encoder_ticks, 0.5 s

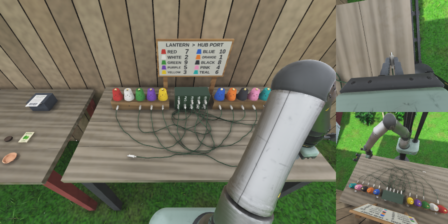R joints 24 37 -35 109 22 29 22, 347 -441 73, 0 -26 -97, -100 3 -1, 12. Torso joints 491. Base. Head 0 46. Camera 13 150 704, 70 0 -72, 0 -100 0
2321,2470,1650,3284,2302,2381,2302,12,491,0,0,2048,2048,2569

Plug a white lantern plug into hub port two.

2159,2377,1637,3345,2237,2392,2286,0,491,0,0,2048,2048,2569
